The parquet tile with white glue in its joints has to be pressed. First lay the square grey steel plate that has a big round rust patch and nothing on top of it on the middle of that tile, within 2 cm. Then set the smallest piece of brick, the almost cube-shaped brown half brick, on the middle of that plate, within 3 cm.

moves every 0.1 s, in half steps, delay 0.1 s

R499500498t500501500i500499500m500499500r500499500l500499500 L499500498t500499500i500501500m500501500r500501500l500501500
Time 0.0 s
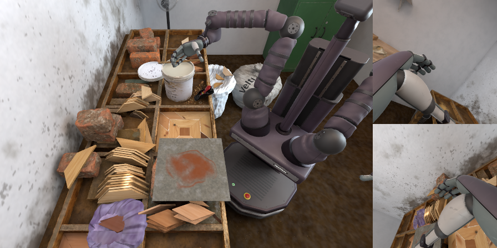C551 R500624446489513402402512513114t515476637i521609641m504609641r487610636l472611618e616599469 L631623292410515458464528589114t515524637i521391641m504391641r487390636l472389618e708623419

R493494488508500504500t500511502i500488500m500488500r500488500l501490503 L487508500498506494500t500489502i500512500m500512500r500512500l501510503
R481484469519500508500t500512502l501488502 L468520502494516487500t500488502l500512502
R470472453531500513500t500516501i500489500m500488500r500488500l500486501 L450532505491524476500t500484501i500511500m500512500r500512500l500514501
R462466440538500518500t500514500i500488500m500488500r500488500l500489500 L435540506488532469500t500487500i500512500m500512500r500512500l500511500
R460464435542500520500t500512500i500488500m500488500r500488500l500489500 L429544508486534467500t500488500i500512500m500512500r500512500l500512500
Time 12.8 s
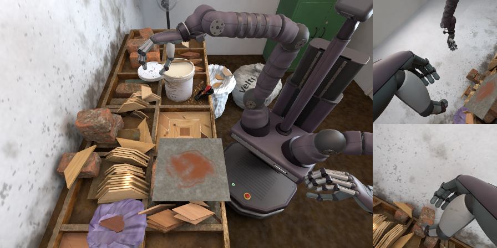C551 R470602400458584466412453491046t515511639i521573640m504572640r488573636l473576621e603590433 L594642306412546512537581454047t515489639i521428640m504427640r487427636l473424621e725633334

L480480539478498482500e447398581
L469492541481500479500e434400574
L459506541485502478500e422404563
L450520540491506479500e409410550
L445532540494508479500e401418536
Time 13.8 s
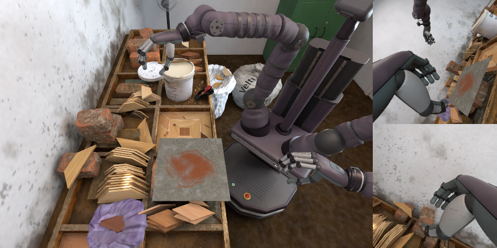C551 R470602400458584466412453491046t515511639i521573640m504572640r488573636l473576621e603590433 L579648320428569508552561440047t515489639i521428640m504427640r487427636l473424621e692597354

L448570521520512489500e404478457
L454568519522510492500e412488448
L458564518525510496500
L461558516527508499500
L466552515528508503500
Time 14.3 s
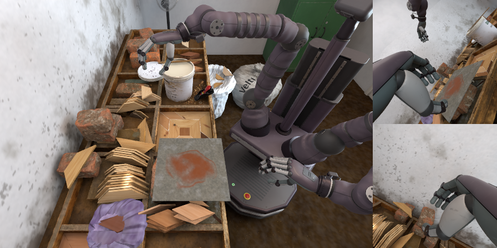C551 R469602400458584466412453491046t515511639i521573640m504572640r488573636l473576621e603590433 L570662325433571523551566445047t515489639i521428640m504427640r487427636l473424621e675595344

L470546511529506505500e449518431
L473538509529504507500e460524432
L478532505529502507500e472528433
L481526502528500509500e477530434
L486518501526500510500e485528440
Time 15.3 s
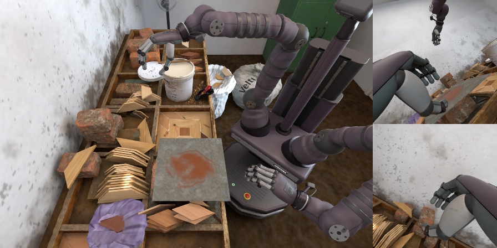C551 R469603400458584466412453491046t515511639i521573640m504572640r488573636l473576621e603590433 L561672327428552546542585469047t515489639i521428640m504427640r487427636l473424621e665604322

L497500500509498505500
L499500498507498505500
hold
hold
hold
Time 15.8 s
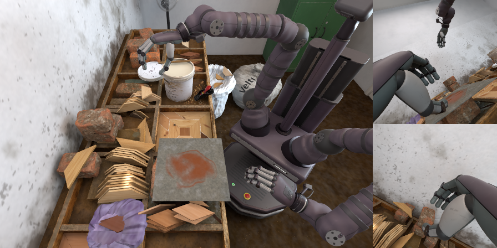C551 R469603400458584466412453491046t515511639i521573640m504572640r488573636l473576621e603590433 L560671326426547547540588474047t515489639i521428640m504427640r487427636l473424621e665605319

hold
L491522505504500505500
L481546508506500508500
L468576511510502512500e463576409
L462588510511502517500
L462584510511500517500
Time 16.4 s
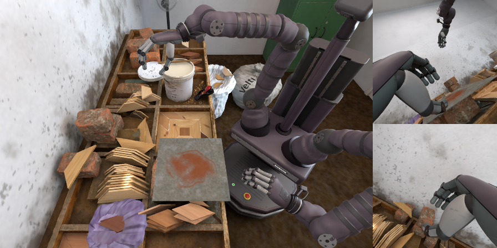C551 R469603400458584466412453491046t515511639i521573640m504572640r488573636l473576621e603590433 L557678327424542549536591477047t515489639i521428640m504427640r487427636l473424621e661614309

L469570509508500514500
L481544508
L491524505
hold
hold
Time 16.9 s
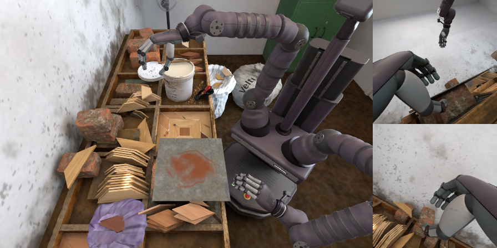C551 R469602400458584466412453491046t515511639i521573640m504572640r488573636l473576621e603590433 L552689329421534551529594482047t515489639i521428640m504427640r487427636l473424621e656625300

hold
hold
L484498505t500496500i500505500m500504500r500506500l500505500
L466498509
L450498515t500496500i500505500m500504500r500506500l500505500
L444498517t500496500i500505500m500504500r500506500l500505500
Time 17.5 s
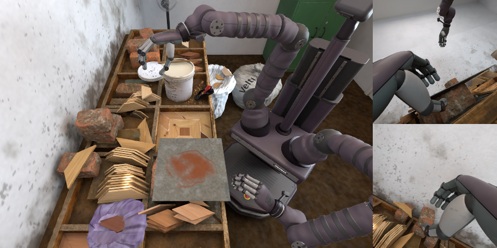C551 R470602400458584466412453491046t515511639i521573640m504572640r488573636l473576621e603590433 L550689329421534551529594481040t515486639i521431640m504430640r487431636l473428621e654625299

L443498515m500504500r500506500l500506500
L443498515t500496500i500505500m500504500r500506500l500506500
L447498514t500496500i500505500m500504500r500506500l500506499
L452498513t500496500i500505500m500504500r500506500l500506500
L466498509t500496500i500505500m500504500r500506500l500505500
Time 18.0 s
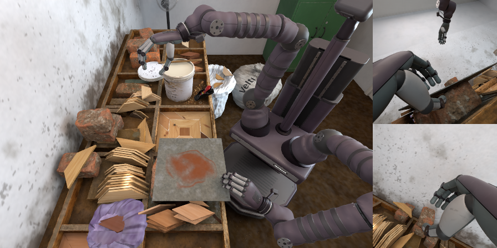C551 R469603400458584466412453491046t515511639i521573640m504572640r488573636l473576621e603590433 L538689332422534552529594482027t515480639i521440640m504437640r487442636l473438621e647629297

Lt500496500i500505500m500504500r500506499l500505500
Lt500496500i500505500m500504500r500506499l500506500
Lt500496500i500505500m500504500r500506500l500505500
Lt499496500i500505500m500505500r500505500l500505500
Lt499496500i500505500m500505500l500505500
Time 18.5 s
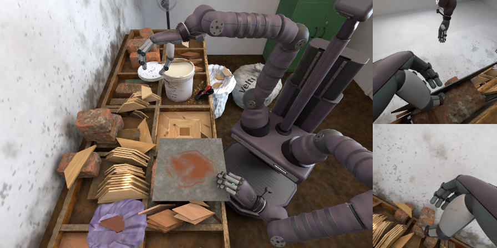C551 R469603400458584466412453491046t515511639i521573640m504572640r488573636l473576621e603590433 L535689332421535551529594481015t516474639i521447641m504443640r487451636l473446621e645630297

Lt500496500i500505500m500505500
Lt500495500i500504500m500505500
Lt500495500i500503500m500505500
Lt500501500m500505500
Lt501486496i499507497m501502499r500503500l500504500
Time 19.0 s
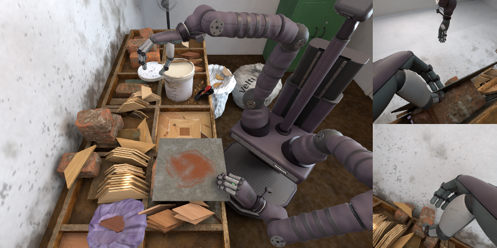C551 R469603400458584466412453491046t515511639i521573640m504572640r488573636l473576621e603590433 L535689332421535551529594482002t515470640i521454641m504452640r487454636l473451621e645630297

Lt503471489i498514492m501505496
Lt505460481i497519488m501508494
Li497518489r502506497
R502500499 L501492502t505461482i496519490m500509496r502507496
R506500482 L498470501503500495500i497519490
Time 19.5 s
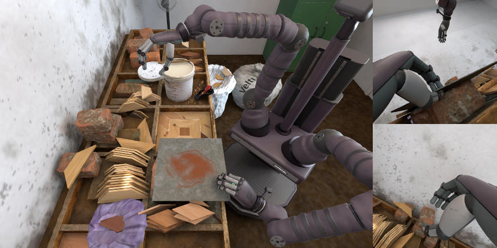C551 R469603400458584466412453491046t515511639i521573640m504572640r488573636l473576621e603590433 L535689332421534551529594481000t515467639i521456639m505454639r487454636l473455621e645630297

R510502461 L493438501507498487500
R513502443 L483400501510498477500t505461481m500508496r501505497
R514504435 L476370502513498469500
R514504432 L463352502515496465500
R515506429 L454346501517494463500
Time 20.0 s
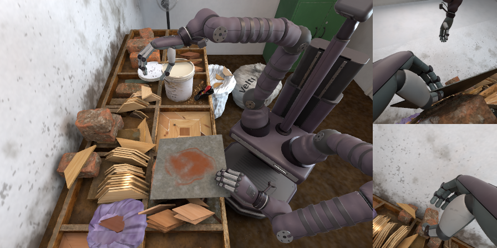C551 R471603390458584466412453491046t515511639i521573640m504572640r488573636l473576621e604591428 L532673332426542553542590487000t514468640i521458639m503454640r487454636l473455621e649617306

R515504429 L442348501517492463500i497516491r502507496l500503499
R516504428 L430352500515490462500
R515504429 L419360501517488461500
R515504429 L409366499515488462500m501506496r501505497
R513502433 L399374499515486462500
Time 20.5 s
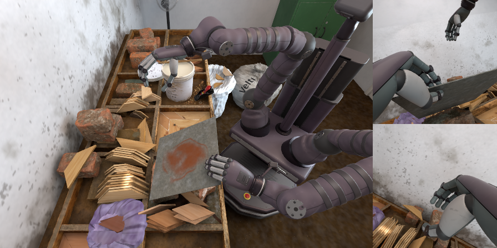C551 R474604377458584466412453491046t515511639i521573640m504572640r488573636l473576621e606592421 L520650332435553555562578497000t514467639i522457640m503455639r488455635l472455621e650606318

R512502442 L391382498514484463500
R509502460 L381392498511482463500i496518489
L373400499510482464500
L368412499508480465500
L369424497508480465500
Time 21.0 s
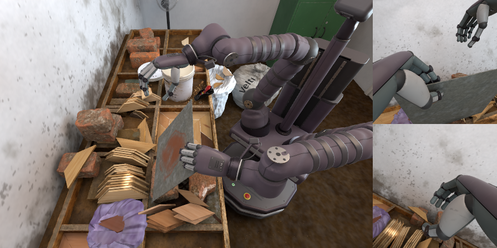C551 R475605368458584466412453492046t515511639i521573640m504572640r488573636l473576621e606594415 L499631332446564555580560508000t515467639i521456640m504455639r488455635l472455621e637603327

L388440498506482472500i496520488m501505497r500503498l502504498
L412456499502486478500
L448470499502490486500
Li496523486r500502500l500501499
hold
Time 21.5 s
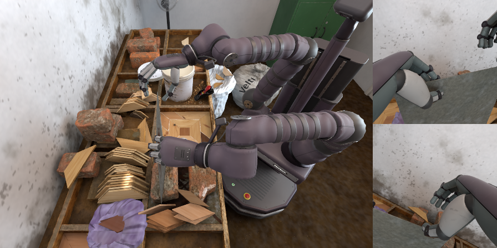C551 R475605368458584466412453491046t515511639i521573640m504572640r488573636l473576621e606594415 L480622332454571552588545516000t516466639i522454641m504455639r488457634l474457620e614609337

hold
hold
hold
hold
L503494500
R504496499
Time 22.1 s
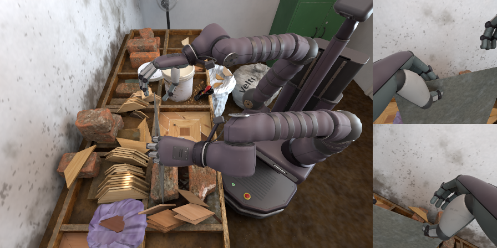C551 R475605368458584466412453491046t515511639i521573640m504572640r488573636l473576621e606594415 L480622332453572552588544517000t515465639i520454641m504455639r488457634l473456620e612609338

R504496499501500502500 Li497524485r501502499
hold
hold
hold
R500518500499500498500t500505500i500496500m500496500r500495500l500495500
R497536500497500497500
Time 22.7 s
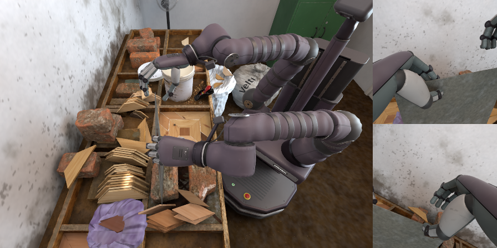C551 R475605368458584467412453491046t515511639i521573640m504572640r488573636l473576621e606594414 L480622332453572552588544517000t516465639i521454641m504455639r488457635l473456620e612609338

R494554499t500505500i500496500m500496500r500495500l500495500
R493562501496502495500t500504500i500496500m500496500r500495500l500495500
R492564499i500496500m500496500r500495500l500495500
R492564499496502495500t500503500i500496500m500496500r500495500l500495500
R493562498t500504500i500496500m500496500r500495500l500495500
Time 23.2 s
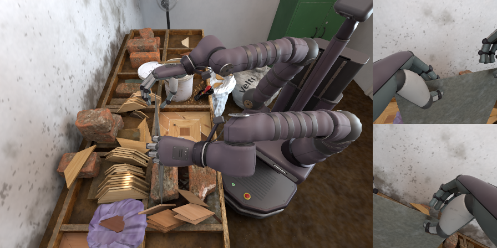C551 R473617367460585465411455493031t515519639i521565640m504564640r488563636l473566621e606595414 L480622332454572552588544517000t516465639i521454641m504455639r488457635l473456620e612609338

R494554499496500495500t500504500i500496500m500496500r500495500l500495500 Lt504464483i496525485m500504498r500501499l500501500
R496538501t500504500i500496500m500496500r500495500l500495500
R498522501t500504500i500496500m500496500r500495500l500495500
Rt500504500i500496500m500496500r500495500l500495500
Rt500504500i500496500m500496500r500495500l500495500
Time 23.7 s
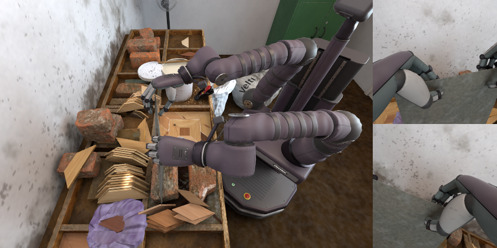C551 R472624367461585464410457493019t515524639i521559640m504558640r488556636l473559621e605594414 L480622332454572552588544517000t516465639i521454641m504455639r488456634l473456620e612609338

Rt500504500i500496500m500496500r500495500l500495500 Li496526484
Rt500504500i500495500m500496500r500495500l500495500
Rt500504500i500495500m500496500r500495500l500495500
Rt499500500i500495500m500496500r500496500l500496500
Ri500495500m500495500
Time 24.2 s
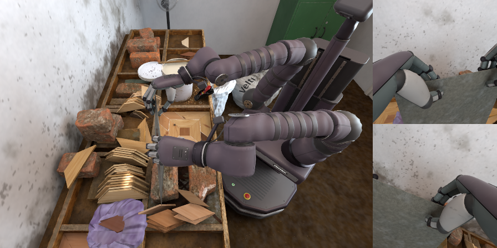C551 R472624367462585464410457493007t515529640i521551641m504551640r487547636l473550621e605594414 L480622332453572552588544517000t516465639i522454641m504455639r488456634l473456620e612609338

Rt500499500i500495500m500495500l500500499
Rt500502500i500500499m500501500r500498500l500499499
Rt501517495i499494496m500498498
Rt503531488i498487493m500495496
Rt505540482i498483491m500491495r501495497l500498499
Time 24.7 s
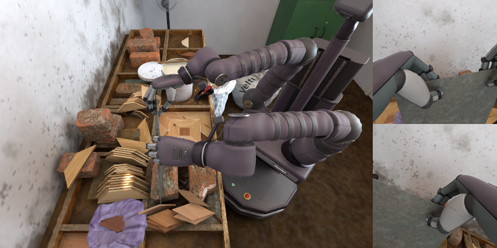C551 R472624367462585464410457493000t515532639i520545638m504546638r487546637l472551621e605594414 L480622332453572552588544517000t516465639i522454641m504455639r488456634l473456620e612609338

R504494502t505537483r501494496l500497499 L506492501
R511472504503502500500i499483491m501492497r502492496e508506488 L515478503504500502500
R520450512507502502500t505536483e514506489 L525460508508498501500t503465483i495527483m500504499r500501500l500502499
R524444540507500502500i500482490l501496499e518500513 L531454539
R525450575506498501500i498483491m500493496 L532460575508496501500
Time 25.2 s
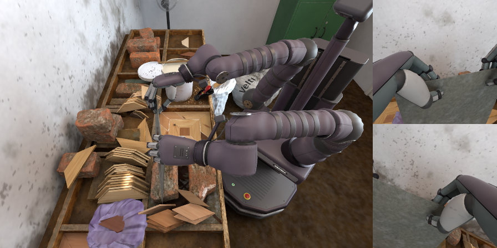C551 R474620368462586466410457491000t515533639i520544639m505545639r487545637l472551621e607595414 L481619333453570554588544519000t516465639i521454641m504455640r488456635l473456620e614608339

R518470609503496500500r501493496 L528476608
R513482628 L523490628503494500500
R511490632500496500500 L521494632
R511494632500496500500 L523494633500494500500
R511494632498496501500 L523494633500494500500
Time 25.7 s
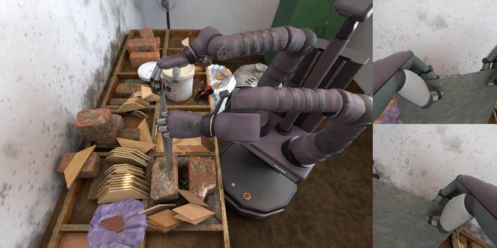C551 R477617390463587466410457488000t515533639i519544639m504545639r487545637l472550621e609592431 L485616355451569553587544523000t516465639i521454641m504455640r488456635l473456620e624599348

R511496632500496500500 L523494633500494500500
R511494632498496501500 L523494633500494500500
R511494632500496500500 L523494633500494503500
R511494632498496501500 L523494633500494503500
R511496632501496502500i499483490l500496498e505508563 L523496633500494503500i495528482l501502499
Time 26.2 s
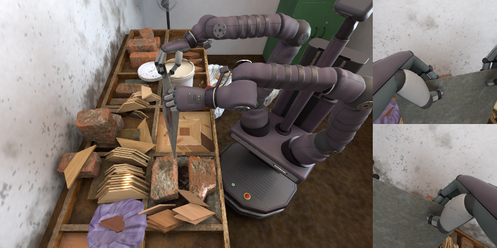C551 R478617415465587465411457484000t515533639i519544639m504545639r487545637l472550621e611592448 L488616381449569551586543526000t516465639i521454641m504455640r488456635l473456620e630594362

R511512625500496503500e504510559 L522512626500494500500
R509534613500496500500 L520532615500494500500
R508564586498496501500 L516564587500494500500
R504586556 L514586558
R504590530498498501500 L509590531500496503500
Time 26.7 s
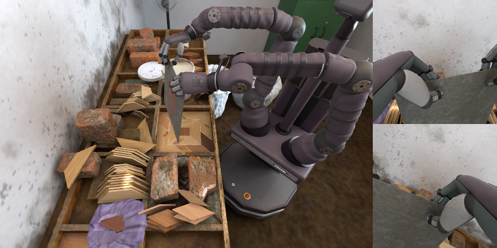C551 R480625435466587463412457480000t515533639i521544639m504545639r487545636l472550621e611594459 L491625401448570549585543529000t516465639i521454641m504455640r488456635l473456620e633593377

R503578513 L508578514501496502500
R502552506 L505552506
hold
L506506501
hold
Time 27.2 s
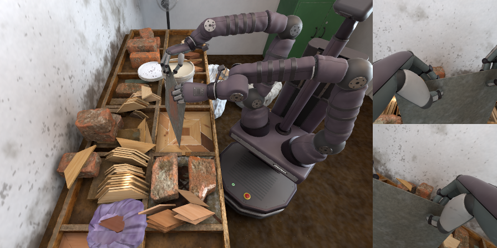C551 R480636437466586463412457480000t515533639i521544639m504545639r487545636l472550621e611595463 L491636403447569549585543531000t516465639i521454641m504455640r488456635l473456620e633593378

hold
hold
R502510499 L503510500
R502528499 L502528499t502466484i495528481m501504497r500501500l500501499
R502542499500504500500 L497544497498504501500
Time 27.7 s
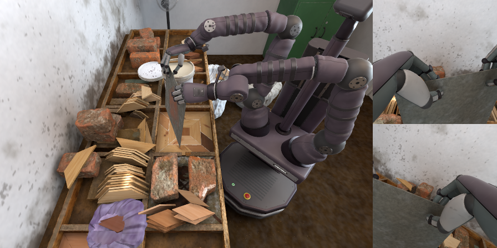C551 R480638437467587463412457480000t515533639i521544639m504545639r487545637l472550621e611595463 L491637403447569549585543531000t515465639i521454641m504455640r488456635l473456620e632593378

R504548499500510500500 L493548495498508501500
R510540497500518500500 L490542490500516500500
R518530493498526501500l502496499 L487532487500524500500
R522520492500530503500 L485522484500530500500
R527516491498534501500 L482516484501532502500
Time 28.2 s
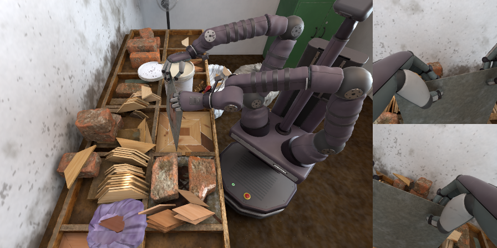C551 R481647436463587466410457489000t515533639i521544639m504545639r487545636l473550621e614595459 L489646402452570553588543522000t515465639i521454641m505455640r487456636l473455620e625596364

R527516491500534500500 L482512487501534502500
R525514493500534500500 L483512488501532502500r501503499l501501500
R521512494500530500500 L487506490503528503500
L492500493
R510500500
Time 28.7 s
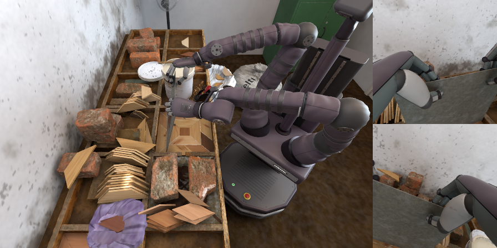C551 R484650435457587474410457506000t515533639i521544639m504545639r487545636l473549621e620595442 L485650399463570561590543505000t515465639i521454641m505455640r488456636l474455621e616605342

hold
Ri497483489l499497499
hold
hold
Rt502521493i499490495m501496498r501496498l501498499
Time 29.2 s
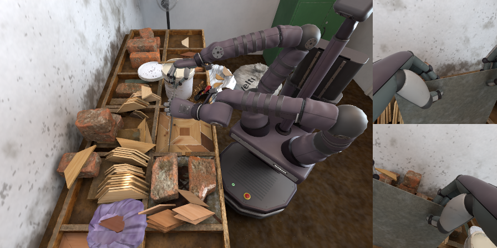C551 R485650435457587475410458507000t515533639i520544639m504545639r487545636l472549621e620595441 L485650399464569562590544504000t515465639i521454641m505455640r488456636l474455620e615606340

Rt500502500i500499500m500499500r500499500l501500500
Rt500498500i501502500m500502500r500502500l500502500 Lt503466484i495529480m500504498l499501499
R503490500t500497500i500504500m499504500r500504500l500503500
R503470500t501493499i501511500m500510500r500513499l500512500
R503446500t501481499i500522501m500522501r500520500l501517500
